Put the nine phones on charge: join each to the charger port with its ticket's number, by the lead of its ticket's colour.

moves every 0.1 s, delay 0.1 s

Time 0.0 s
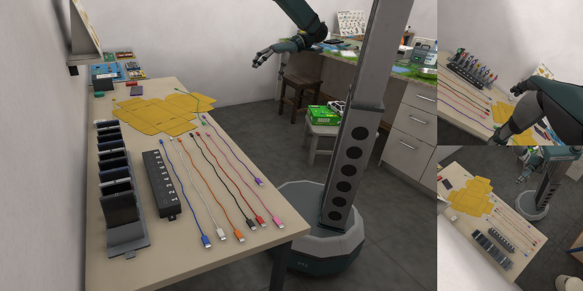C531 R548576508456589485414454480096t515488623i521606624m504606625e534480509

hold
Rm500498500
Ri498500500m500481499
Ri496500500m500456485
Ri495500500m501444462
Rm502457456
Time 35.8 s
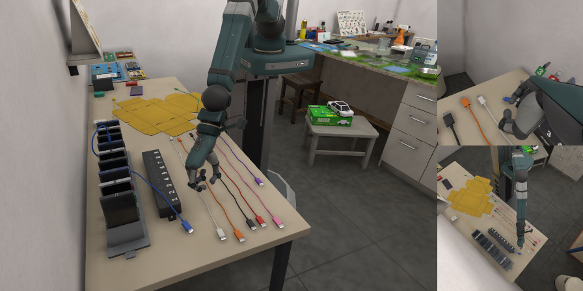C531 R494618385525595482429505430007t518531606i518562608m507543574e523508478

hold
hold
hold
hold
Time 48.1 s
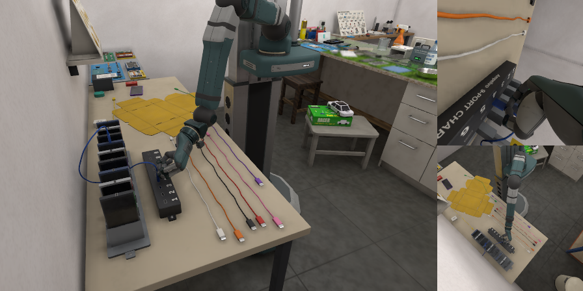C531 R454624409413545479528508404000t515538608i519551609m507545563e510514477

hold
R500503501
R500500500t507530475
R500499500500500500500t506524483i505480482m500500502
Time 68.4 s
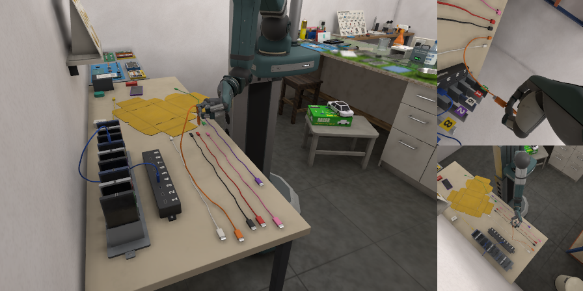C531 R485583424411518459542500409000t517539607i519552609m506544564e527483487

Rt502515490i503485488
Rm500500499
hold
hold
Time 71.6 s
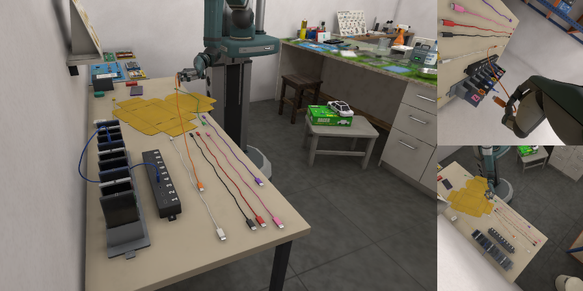C531 R459583509411517457543499410000t517539607i519552609m506545562e500483573

R500500500
hold
hold
hold
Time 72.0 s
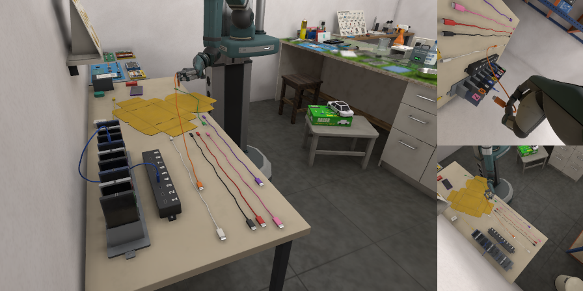C531 R459583509411517458543499410000t517539607i519552609m506545562e500483573

R493500487
R485500474
R478500464
R475500458t503518488i504482486m500500501
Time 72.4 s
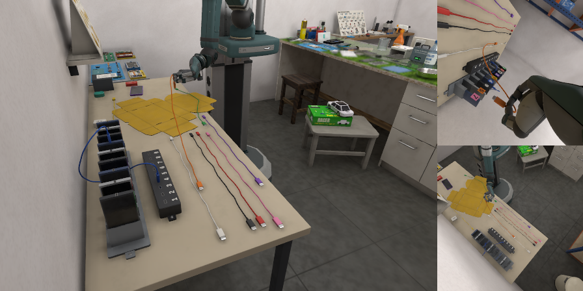C531 R454583502411517458542499409000t517539607i519552609m506545562e500484572

R474500455501500500500t503521486i504480484
R474500454t504524483i505478481
R474500453t504526480i506476478
R474500453500500499500t505528477i507474475
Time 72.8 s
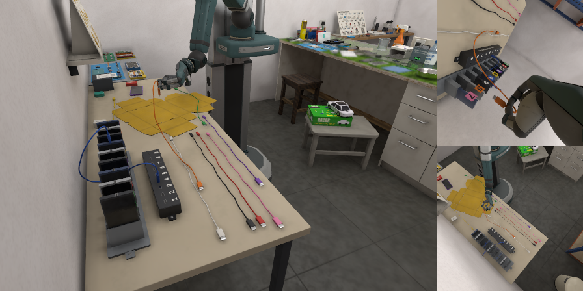C531 R441583480410517459542500409000t517539607i519552609m506545562e496493566

R474500453t505529476i507473474
R474500454500500500500
R473501454501500500500
R472503456
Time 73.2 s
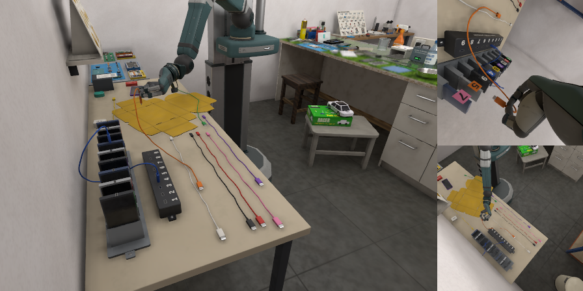C531 R429583460410518460541500409000t517539607i519553610m506545562e492506561

R470505460500501500500
R468508465500501500500
R470512472500502500500
R476513478
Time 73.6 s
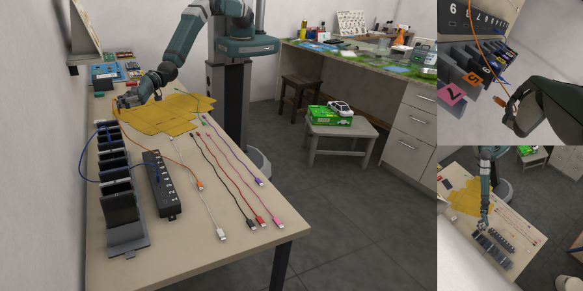C531 R417586446409518462539501408000t517539607i519553610m506545562e489520557

R484511484
R490509490500500501500
R495505495t505528476i507473474
Rt505525480i506476478m500500499
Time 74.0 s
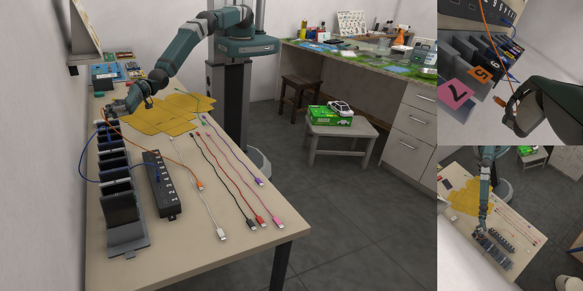C531 R410590440409517463538501408000t517539607i519553610m506545562e486541556

Rt504521484i505479482m500501498
Rt503518488i504482486
Rt503515490i504484488m500500499
Rm500499501
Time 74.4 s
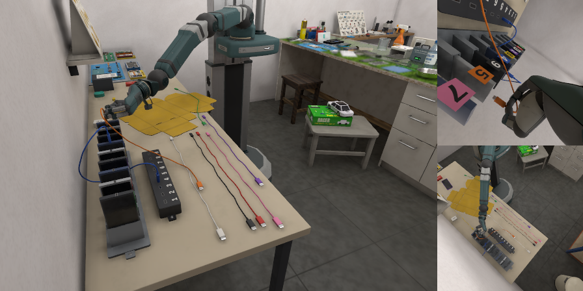C531 R410590440409517463538501408000t517539607i519553610m506546561e486541556

R500501500
R500503501
R500504502
R500504502
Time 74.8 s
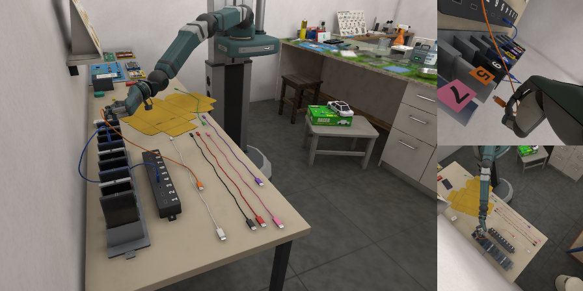C531 R410592441409517463538501408000t517539607i519552609m506545562e486541556

R500504501
R500504500
R500504500
R501505501
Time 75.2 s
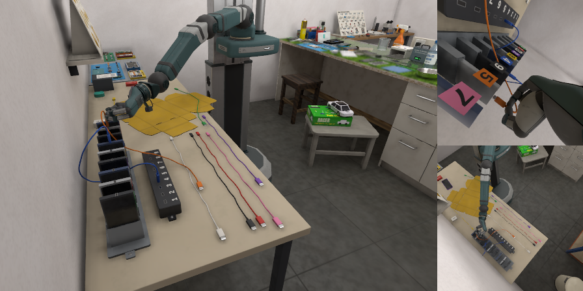C531 R410593441409517463538501408000t517539607i519552609m506545562e486543556

R501507501t503517489i504483487m500500501
R500510501t503520486i505481484
R500514501t504523483i505478481
R500517502501500499500t505525481i506476479
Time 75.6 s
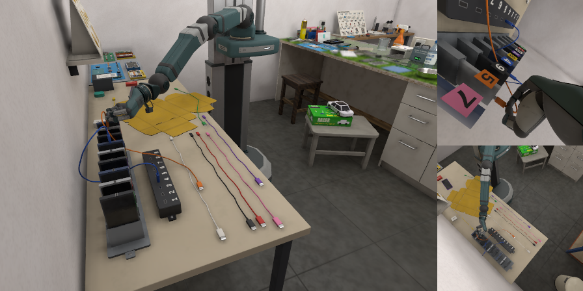C531 R410594441409516463538500408000t516539607i519553610m506545562e486544556

R500517502t507527478i507474475
Rt508528476i508472473
R500514501
Rt508528476
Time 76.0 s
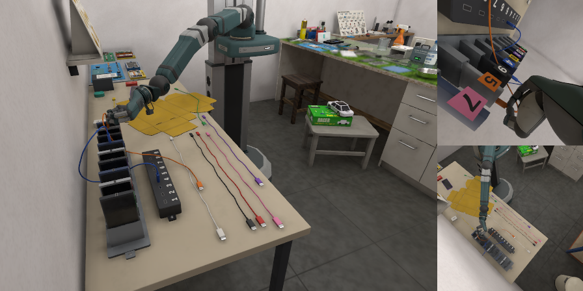C531 R410595441409516463538500407000t515540607i519553610m506545563e486546556

hold
R500509500
R500503500500500500500
R500500500t508525479i507474476m500500501
Rt505514489i503486487m500500502
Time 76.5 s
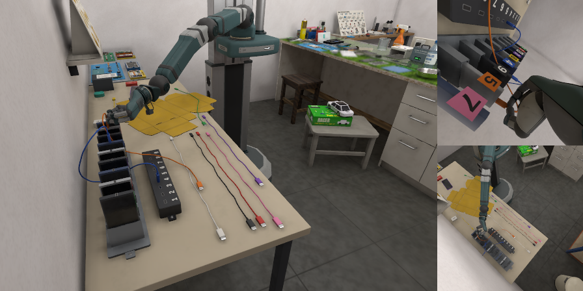C531 R410595441409517463538500407000t515540607i519553610m506545563e486545556

Rt503498499i500503496m500499506
Rt503492501i499509498m500499510
Rt502490502i498510499
Rt501492501m500499504
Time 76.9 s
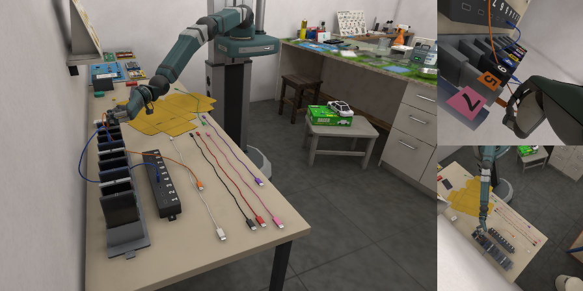C531 R410595441409517463538500407000t517538606i519556607m506544568e486545556

Rt500497499i499503500m500500502
Rt500500499m500500502
R502499501i500499500
R504499502
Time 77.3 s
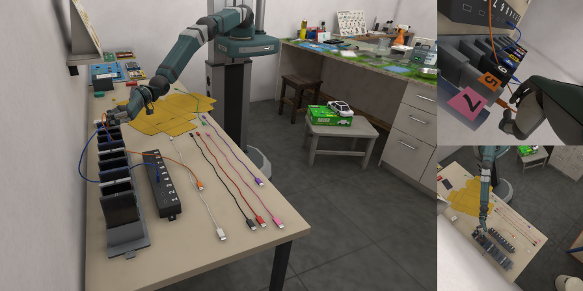C531 R410595441409517463538500407007t518531606i518563608m507543574e486544556

R510496506
R519492514500499499500
R527489524499499495500
R532490534498500489500
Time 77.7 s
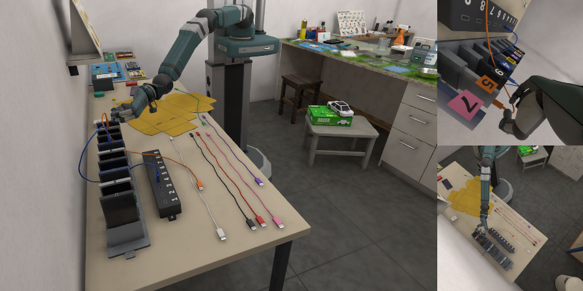C531 R416593446409518461539499408007t518531606i518562608m507544574e488527556

R532496540498502483500
R528503543497504477500
R524508544496507473500
R522510543496508472500
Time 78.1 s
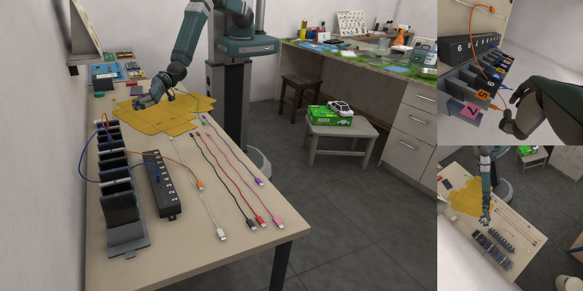C531 R430593463416540464533485407007t518531606i518562608m507544574e491505561

R521511542497509472500
R521511542497510473500
R518511540497512474500
R515511538497513474500
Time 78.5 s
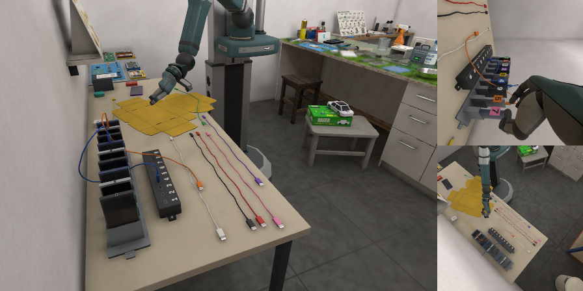C531 R440599481433569471511471405007t518531606i518562608m507544574e493494567

R511511536497514474500
R506511535496516475500
R503511533496516477500
R500511531497517478500
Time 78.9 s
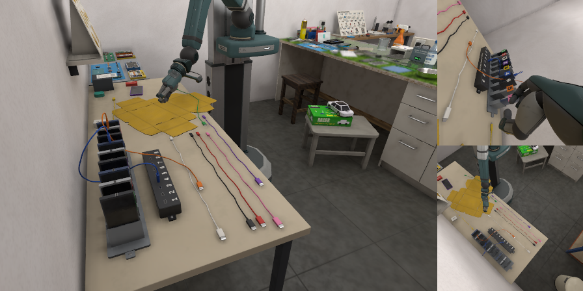C531 R445604497458588479479468408007t518531606i518562608m507544574e492488572

R497511530497518478500
R495511529497519479500
R492511527497519480500
R490511526497520481500
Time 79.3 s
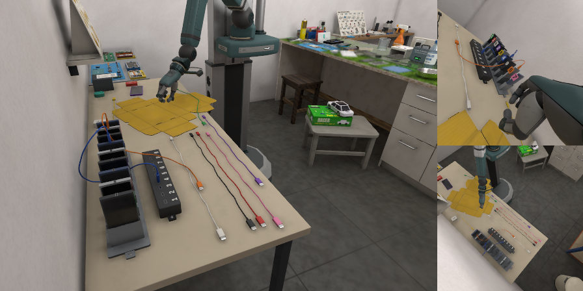C531 R445609508480596482450474417007t518531606i518562608m507544574e490487575

R490511526496521481500
R490511526496522482500
R490511526497521483500
R491510524497520485500
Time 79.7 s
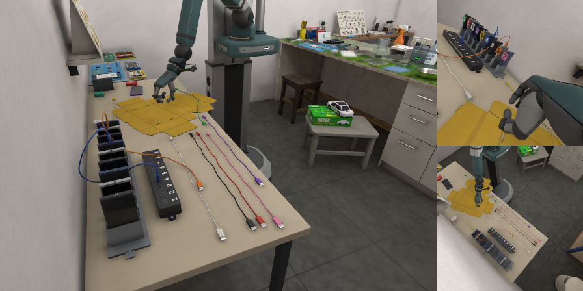C531 R442614520504598479419491442007t518531606i518562608m507544574e485487580

R492509521497517488500
R494507516498513491500
R496504510499508494500
R498502505
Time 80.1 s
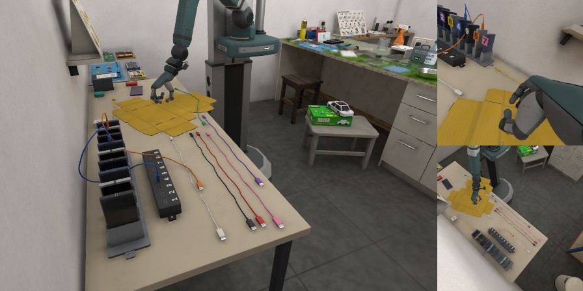C531 R439618528515595473407504462007t518531606i518562608m506544574e482487582

hold
R500500501500500500500
hold
hold
B502500500
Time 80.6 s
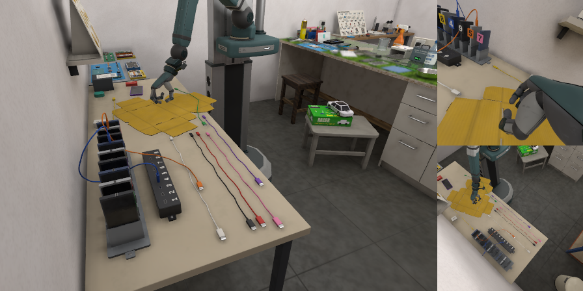C531 R439618528516595473407506464007t518531606i518562608m507544574e482487582

B508500500
R500500499 B517500500
B527500500
B536500499
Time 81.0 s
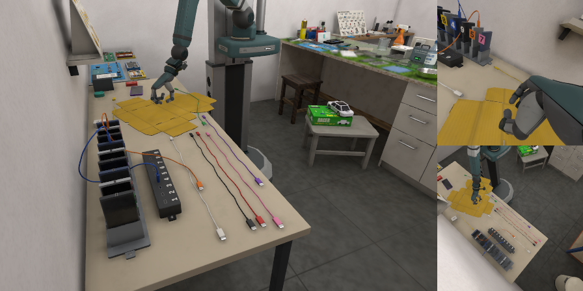C531 R440618525516595473407505464007t518531606i518562608m507544574e483487579

B543500499
B549500499
B556500499
B561500499
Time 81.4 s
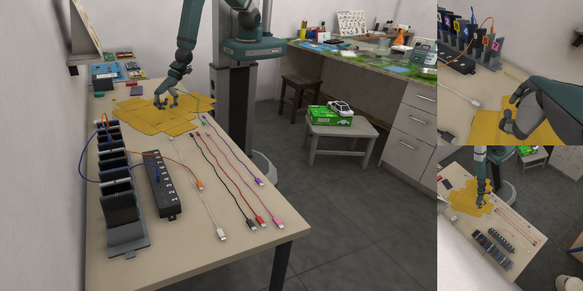C531 R449618506516595473407505464007t518531606i518562608m507544574e493487556

B566500499
B568500499
B570500500
B570500500
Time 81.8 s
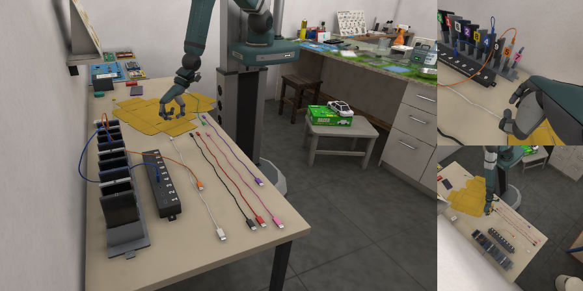C531 R458618483516595473407505464007t518531606i518562608m507544574e501487536

B569500500
B567500500
B564500500
B560500500
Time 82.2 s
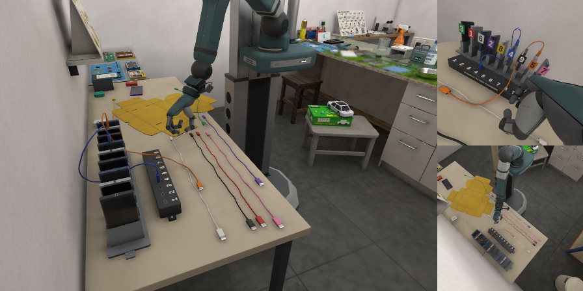C531 R470618455516595473407505464007t518531606i518562608m507544574e512487509

B555500500
B548500500
B540500500
B532500500
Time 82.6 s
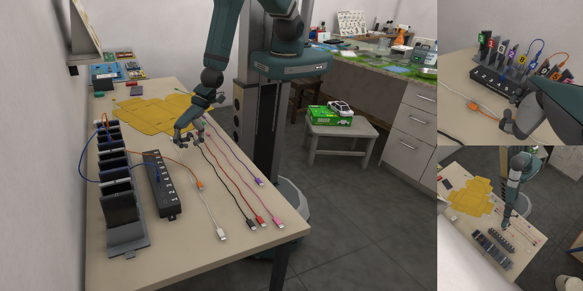C531 R479618433516595473407505464007t518531606i518562608m506544574e522487487

B524500500
B515500500
B506500501
hold
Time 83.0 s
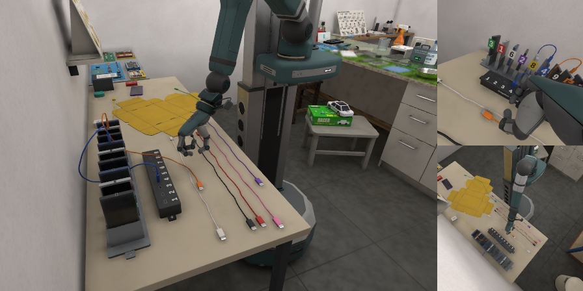C531 R483618423516595473407505464007t518531606i518562608m507544574e526487477

hold
R500511497 B500500500
R500524495500499500500
R500533493
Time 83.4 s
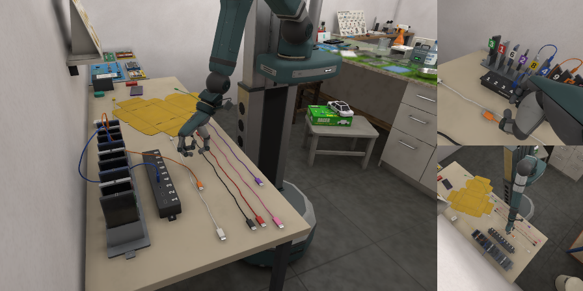C531 R483620422516595473407505464007t518531606i518562608m507544574e525489476

R500536493500499500500
R501533495
R500528498500499501500
R500522500
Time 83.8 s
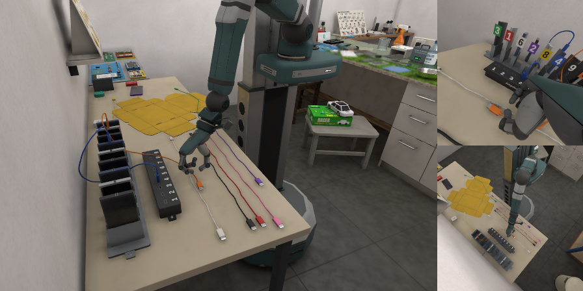C531 R483634420517595474408506462007t518531606i518562608m507544574e521501469

R500516500
R500511500
R500507500
R500503500
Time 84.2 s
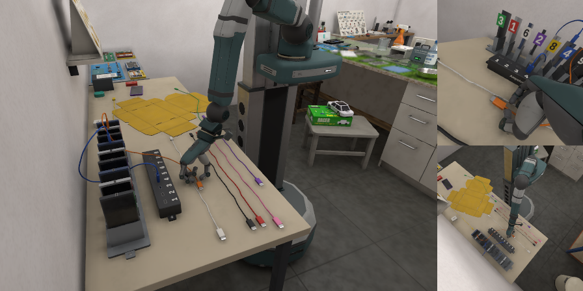C531 R483642420516595474408505462007t518531606i518562608m507544574e519508467

hold
hold
R503502501i500501502
R505502502500500499500t500505500i500496502
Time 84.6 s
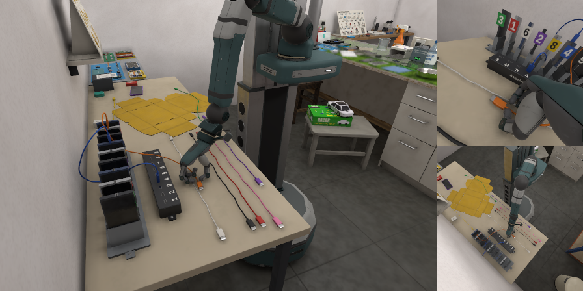C531 R483642419516595473408505462006t518531606i518562607m507544574e518508467

Ri500496501
Ri500501500
hold
Rt500501500i500503500
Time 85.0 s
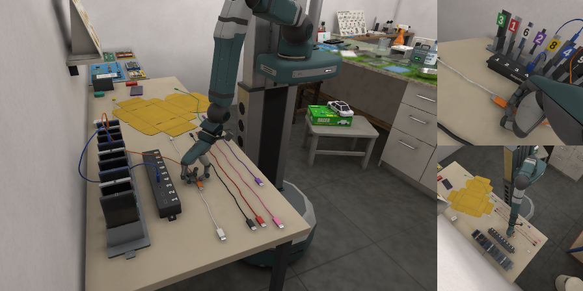C531 R484642420516595473408505462001t518536607i518561607m506544575e519508467

Rt500501500
Rt500500498i500498500m500500499
Rt501509494i501489496m500500497
Rt500502500i500497501m499500500
Ri500498502m500500501
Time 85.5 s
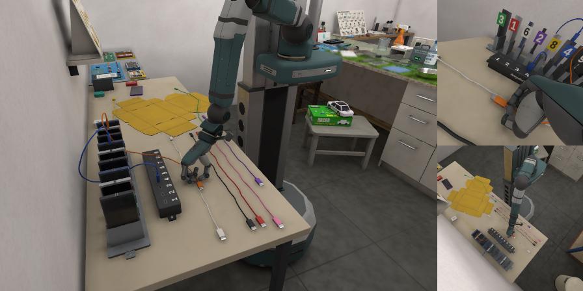C531 R484643420516595473408505462000t518541603i519556605m506544573e519508467

Rt500497502i500500502m500500501
Rt500499500m500500499
Rt500502499i500498500m500500498
R501500500t500503501i500498502m500500501
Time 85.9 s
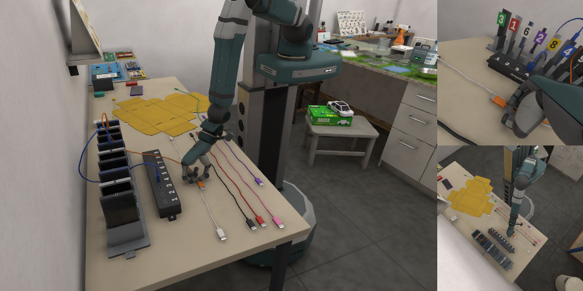C531 R484642420516595473408505462000t518539605i519555606m506543573e519508467

Ri500497502
Rt501508496i501493497m500500501
Rt503519486i504483488m500500497
R500500500500500500500t505528476i506475478
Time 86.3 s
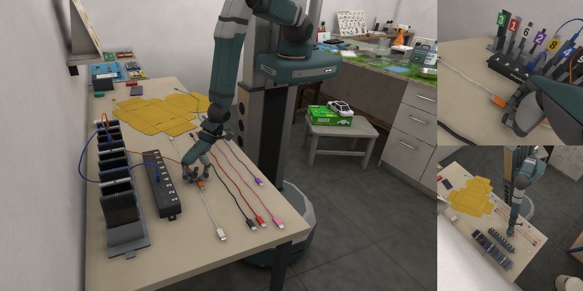C531 R484642420516595473408505462000t518540607i519555608m506543574e519508467

Rm500500497
Rm500500497
Ri506476480m500500497
Rt505525478m500500497
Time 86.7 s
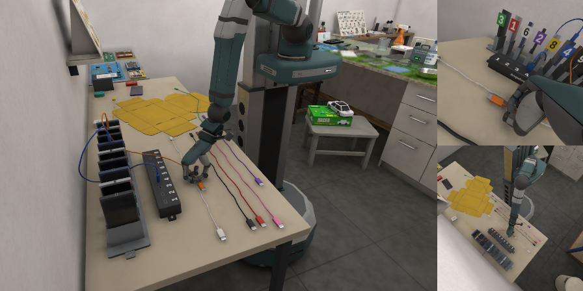C531 R484642420516595473408505462000t518543605i519552607m507544569e519508467

Rt505526478m500500497
Ri506476479m500500497
hold
R500497500t504522481i505479483m500500499
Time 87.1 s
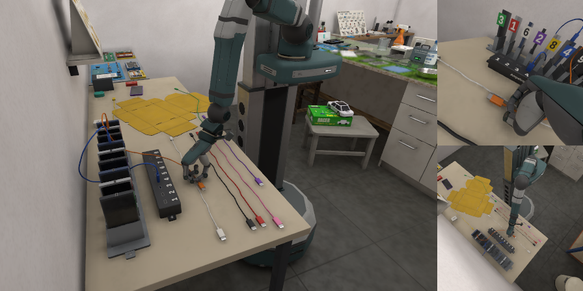C531 R484642420516595473408505462000t518543606i519552607m507544566e519507467

R500494500501499501500t502512491i502488492m500499503
R501492498501498501500t500489500i499510500m500500507
R502492496501498500500t500484502i498514501m500499507
R503495494m500501506
